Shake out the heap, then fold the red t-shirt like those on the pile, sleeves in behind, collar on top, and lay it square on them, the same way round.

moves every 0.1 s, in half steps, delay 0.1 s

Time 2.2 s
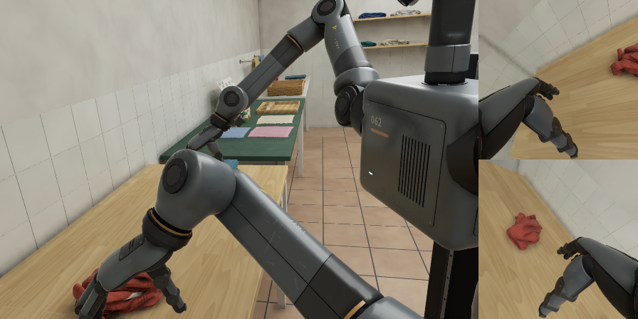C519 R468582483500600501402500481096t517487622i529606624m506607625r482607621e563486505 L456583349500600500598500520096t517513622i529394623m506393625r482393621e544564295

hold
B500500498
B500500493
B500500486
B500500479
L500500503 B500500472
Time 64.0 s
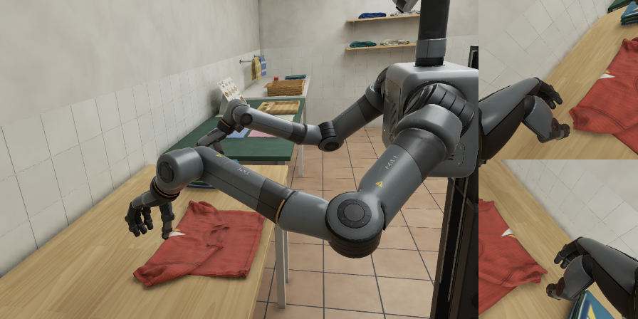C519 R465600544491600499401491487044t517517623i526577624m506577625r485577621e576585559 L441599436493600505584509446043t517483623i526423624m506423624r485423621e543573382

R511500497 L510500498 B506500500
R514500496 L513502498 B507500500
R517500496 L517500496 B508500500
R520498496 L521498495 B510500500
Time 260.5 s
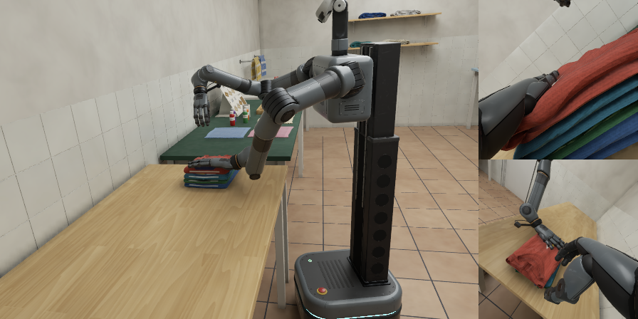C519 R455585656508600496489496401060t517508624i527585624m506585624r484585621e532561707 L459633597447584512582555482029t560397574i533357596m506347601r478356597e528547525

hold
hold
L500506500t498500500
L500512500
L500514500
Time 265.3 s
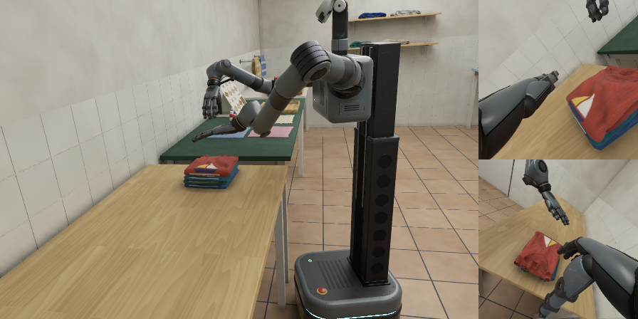C519 R467577665504600494469496405096t517487622i529606623m506607624r482607621e546563721 L473596581473596509590528467029t558397573i533357596m506347601r478356597e549513503

R516492509501506501500 L526470464497506489500e551482476
R516492509501506501500 L526472464495506488500e550484477
R515492510500506500500 L526476464495506488500e550484480
R512492511500506500500e516492515 L525478466497506492500e547490483
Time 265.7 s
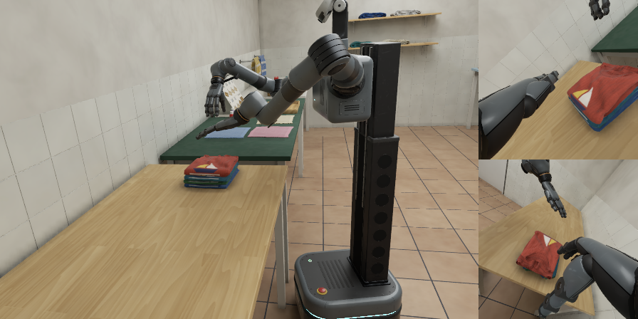C519 R471576667504600495465496406096t517487622i529606623m506607624r482607621e550563724 L479590573482598507591519462029t558397573i533357596m506347601r478356597e560510498

R509494508500506500500 L521484473498504493500e539494486
R507496504 L514488481498504493500e526496491
R504498501 L506496490
L501498496
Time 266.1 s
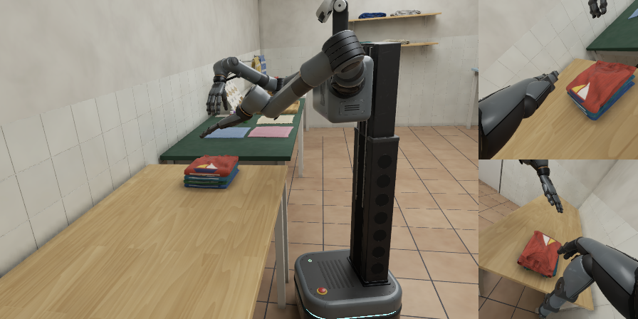C519 R473574669503600495462496408096t517487622i529606623m506607624r482607621e552562727 L484587568487599506590514459029t558397573i533357596m506347601r478356597e568508494

hold
hold
hold
Lt510507505i499505506m500502503
R500500500 Lt522531520i498512513m500512511r501505505
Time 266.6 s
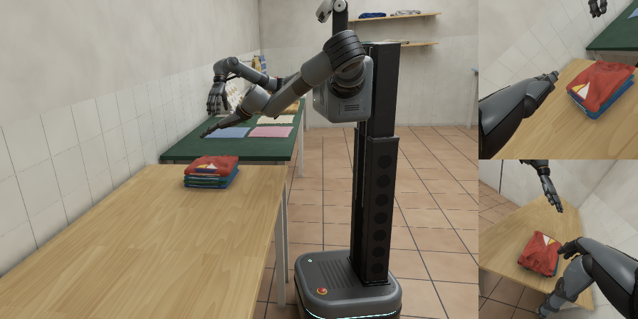C519 R473574669503600495462496408096t517487622i529606623m506607624r482607621e553562727 L484587568487599506590514459029t558397574i533357596m506347601r478356597e569508494

Lt514561538i497527522m500529519r502517515
Lt481584545i497527519m500534518r502522517
Lt444586531m500532512r503524515
L500500500t448555514i499513506m500519505r502516509
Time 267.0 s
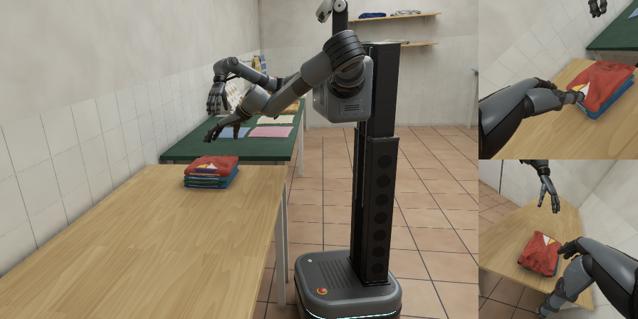C519 R472574669503600495462496408096t517487622i529606623m506607624r482607621e553562727 L484587568487599506590514459069t566467618i530385619m506379622r480375613e569508494

Lt464531499r501515506
Lt485513496
Lt493507498
hold
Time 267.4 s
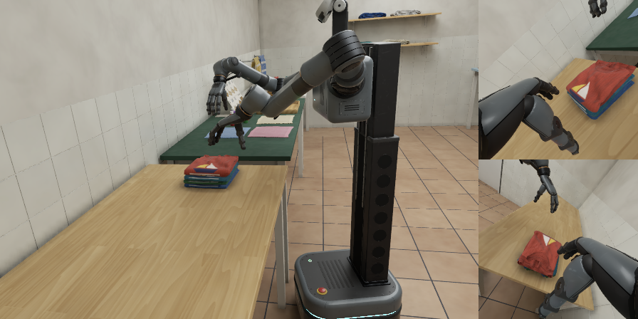C519 R472574669503600495462496408096t517487622i529606623m506607624r482607621e553562727 L483587568487599506590514459096t519511623i529394623m506392625r482392621e569508494

hold
hold
hold
hold
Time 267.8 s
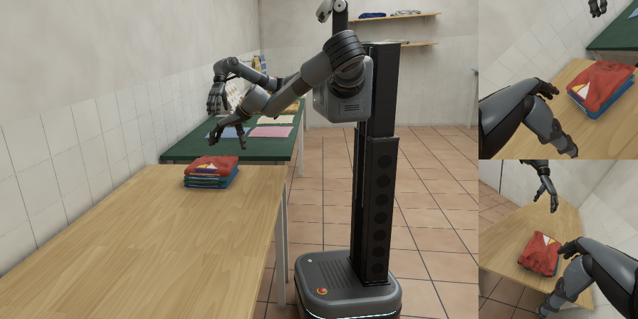C519 R473574669503600495462496408096t517487622i529606623m506607624r482607621e553562727 L483587568487599506590514459096t517513622i529394623m506392625r482393621e569508494

hold
hold
hold
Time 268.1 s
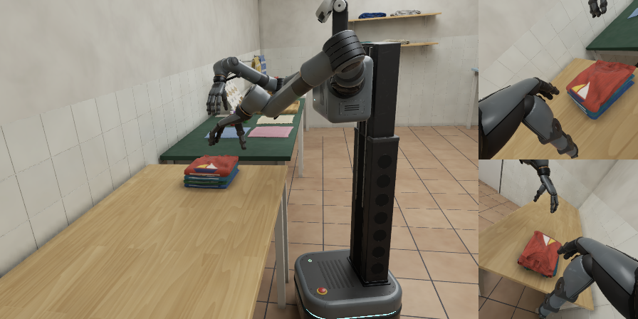C519 R472574669503600495462496408096t517487622i529606623m506607624r482607621e553562727 L483587568487599506590514459096t517513622i529394623m506392625r482393621e569508494

hold
hold
hold
hold
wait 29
done
